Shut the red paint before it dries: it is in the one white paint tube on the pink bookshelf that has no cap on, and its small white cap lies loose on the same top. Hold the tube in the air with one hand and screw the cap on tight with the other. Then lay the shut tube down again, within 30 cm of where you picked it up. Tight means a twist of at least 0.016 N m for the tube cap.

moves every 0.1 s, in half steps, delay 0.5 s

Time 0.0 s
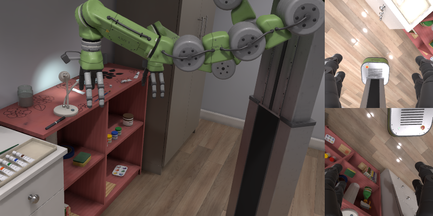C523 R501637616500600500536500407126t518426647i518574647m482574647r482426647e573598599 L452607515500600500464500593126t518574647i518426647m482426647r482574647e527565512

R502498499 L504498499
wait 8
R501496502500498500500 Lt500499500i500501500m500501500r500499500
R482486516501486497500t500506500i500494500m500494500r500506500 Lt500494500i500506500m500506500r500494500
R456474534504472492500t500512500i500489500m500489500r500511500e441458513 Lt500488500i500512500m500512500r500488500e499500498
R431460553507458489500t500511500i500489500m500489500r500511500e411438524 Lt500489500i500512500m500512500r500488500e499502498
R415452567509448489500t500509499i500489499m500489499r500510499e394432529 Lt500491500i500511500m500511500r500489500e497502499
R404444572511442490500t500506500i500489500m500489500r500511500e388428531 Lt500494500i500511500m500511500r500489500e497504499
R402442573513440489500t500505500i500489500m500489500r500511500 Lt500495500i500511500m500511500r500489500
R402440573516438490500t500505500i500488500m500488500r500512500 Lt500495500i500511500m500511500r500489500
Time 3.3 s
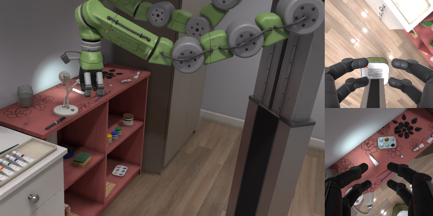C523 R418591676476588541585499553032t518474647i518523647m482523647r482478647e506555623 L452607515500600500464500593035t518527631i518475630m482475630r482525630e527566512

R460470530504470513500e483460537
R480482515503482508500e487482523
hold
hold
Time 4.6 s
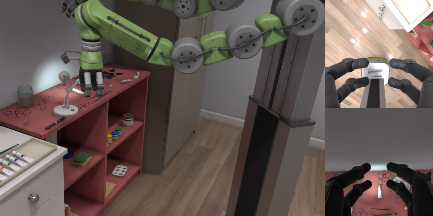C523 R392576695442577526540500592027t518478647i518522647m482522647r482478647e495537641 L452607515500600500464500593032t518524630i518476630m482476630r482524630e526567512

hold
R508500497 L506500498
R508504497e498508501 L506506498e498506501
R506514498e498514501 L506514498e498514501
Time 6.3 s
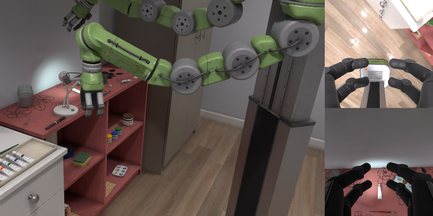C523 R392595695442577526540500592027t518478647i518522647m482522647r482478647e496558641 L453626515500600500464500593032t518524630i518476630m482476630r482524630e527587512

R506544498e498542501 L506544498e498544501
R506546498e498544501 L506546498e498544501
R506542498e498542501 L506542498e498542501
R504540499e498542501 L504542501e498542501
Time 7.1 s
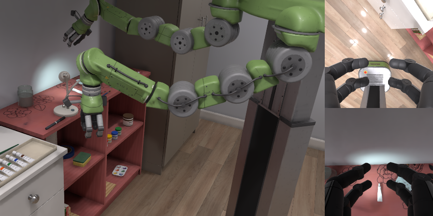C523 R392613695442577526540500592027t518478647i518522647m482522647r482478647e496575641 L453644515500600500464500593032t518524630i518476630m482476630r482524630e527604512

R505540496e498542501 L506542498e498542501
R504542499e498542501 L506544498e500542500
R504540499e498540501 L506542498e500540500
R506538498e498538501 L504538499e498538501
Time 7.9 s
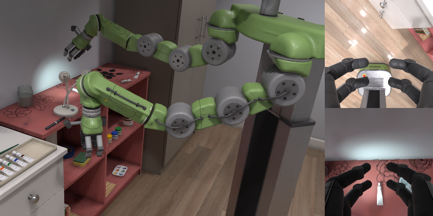C523 R392632695442577526540500592027t518478647i518522647m482522647r482478647e496594641 L453663515500600500464500593032t518524630i518476630m482476630r482524630e527623512

R503540497e498542501 L504542499e498542501
R503540497e498542501 L504542499e498542501
R506544498e498542501 L504544499e500542500
R506542498e498540501 L504542499e500540500
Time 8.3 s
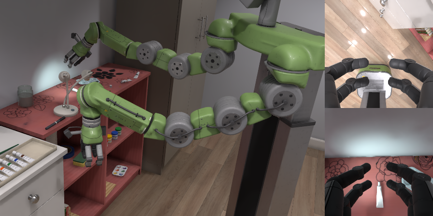C523 R392641695442577526540500592027t518478647i518522647m482522647r482478647e496603641 L453672515500600500464500593032t518524630i518476630m482476630r482524630e527631512

R506540498e498540501 L504538499e498540501
R504536499e498540501 L504538499e498540501
R504534499e498536501 L504534499e498538501
R504526499e498530501 L504528499e498534501
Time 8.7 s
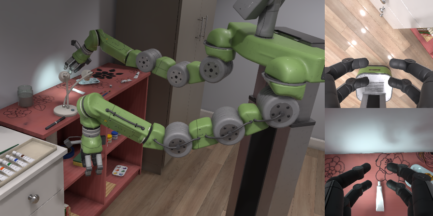C523 R392650695442577526540500592027t518478647i518522647m482522647r482478647e496612641 L453681515500600500464500593032t518524630i518476630m482476630r482524630e527641512

R504520499e498522501 L504520499e498524501
R504510499 L506512498e498514501
R503504497
R505500496
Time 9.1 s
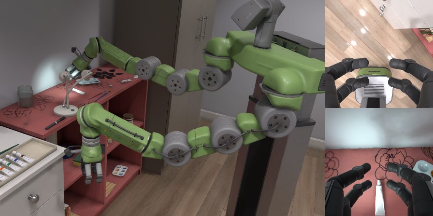C523 R392659695442577526540500592027t518478647i518522647m482522647r482478647e496621641 L453690515500600500464500593032t518524630i518476630m482476630r482524630e527650512

L504500499
hold
R504500499
hold
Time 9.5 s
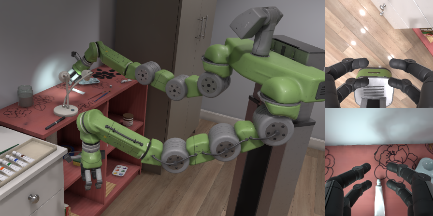C523 R392664695442577526540500592027t518478647i518522647m482522647r482478647e496627641 L453695515500600500464500593032t518524630i518476630m482476630r482524630e527656512

R502504499
R499510498499498503500
R497518499
R497524499e494512502
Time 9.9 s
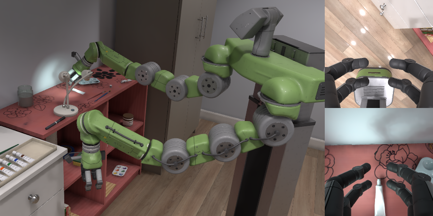C523 R392664695442577526540500592027t518478647i518522647m482522647r482478647e496627641 L453695515500600500464500593032t518524630i518476630m482476630r482524630e527656512

R497524499e492522503 Le498498501
R501522497e496524501
R504514499e498516501
R504510499e496512501 Le498498501
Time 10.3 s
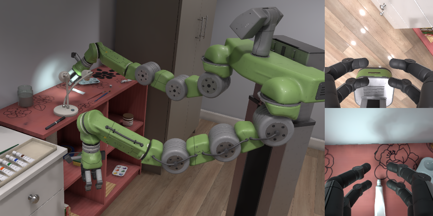C523 R392666695441577525539500592027t518478647i518522647m482522647r482478647e496627641 L453695515500600500464500593032t518524630i518476630m482476630r482524630e527656512

R504504499
hold
hold
hold
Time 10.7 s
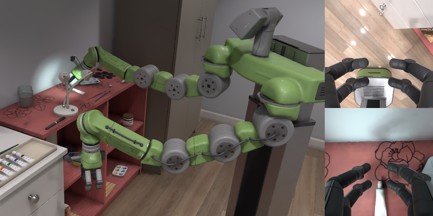C523 R391671695441577525539501592027t518478647i518522647m482522647r482478647e495631641 L453695515500600500464500593032t518524630i518476630m482476630r482524630e527656512

hold
hold
hold
R503496497
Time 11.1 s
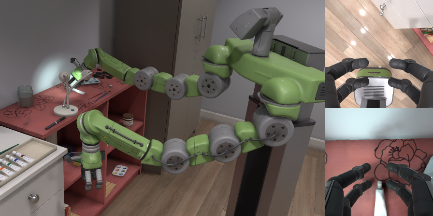C523 R391673695441577525539501592027t518478647i518522647m482522647r482478647e495633641 L453695515500600500464500593032t518524630i518476630m482476630r482524630e527656512

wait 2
R504498499
Rt500502500i500498500m500498500r500502500
R504498501t500505500i500495500m500495500r500505500
R506500500t500505500i500495500m500495500r500505500
Rt500505500i500495500m500495500r500505500
Rt500505500i500495500m500495500r500506500
Rt500505500i500495500m500495500r500505500
Rt500505500i500495500m500494500r500506500
Rt500505500i500494500m500494500r500506500
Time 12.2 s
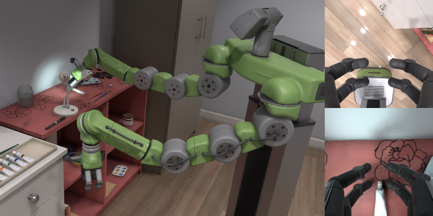C523 R390673695441577525539500592024t518480647i518520647m482520647r482480647e495633642 L453695515500600500464500593032t518524630i518476630m482476630r482524630e527656512

Rt500505500i500494500m500494500r500506500
Rt500505500i500494500m500494500r500506500
R504500499t500503500i500497500m500497499r500503499
Rt500503498i500495497m500492496r500507496
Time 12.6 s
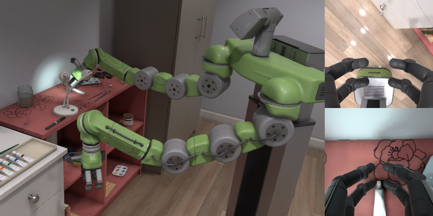C523 R391673695441577525539500592011t518487647i518514647m482515647r482486647e495633642 L453695515500600500464500593032t518524630i518476630m482476630r482524630e527656512

Rt500506497i500490495m500488494r500512494
Rt500506496i500490494m500487494r500513494
Rt500501499i500497499m500494498r500506498
Rt500501499i500497499
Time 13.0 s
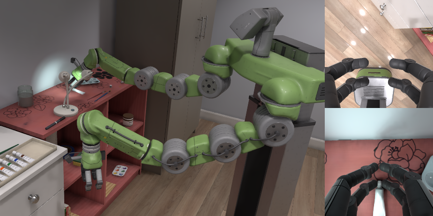C523 R391672695441577525539500592000t518493647i518508647m482512648r482490648e495633642 L453695515500600500464500593032t518524630i518476630m482476630r482524630e527656512

Ri500498499
R506498498
R511480494i500497498 L505496503487502500500
R518454492 L506494506473502501500
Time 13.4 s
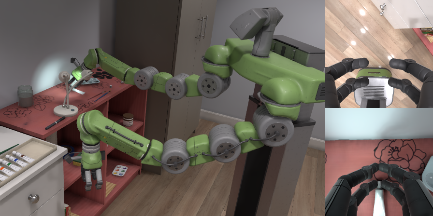C523 R391673695441577525539500592000t518494646i518506646m482510647r482491647e495633642 L453695515500600500464500593032t518524630i518476630m482476630r482524630e527656512

R546434480 L510490511454504501500
R577430466i500497499 L511488513441504501500
R573418452500502506500 L515482512432506499500
R542400448499502511500 L518474509429506501500
